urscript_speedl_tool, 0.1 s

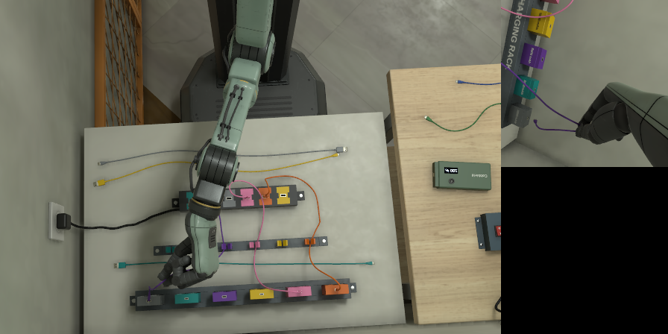R -167 1160 2, -78 40 -49, 53 0 -85, 0, tips 21 49 149, 22 63 151, 8 54 76, -14 52 67. Base. Camera 2269, 0 98 20, 100 0 0

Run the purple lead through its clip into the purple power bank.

speedl(in_tool([0.034, 0.034, -0.034, 0.40, 0.39, 0.26]), a=5)
rq_move(255)
set_thumb([0.000, 0.000, 0.000])
set_index([-0.008, -0.010, -0.010])
set_middle([0.000, 0.000, 0.000])
set_ring([0.000, 0.000, 0.000])
set_base([0.000, 0.000, 0.00])
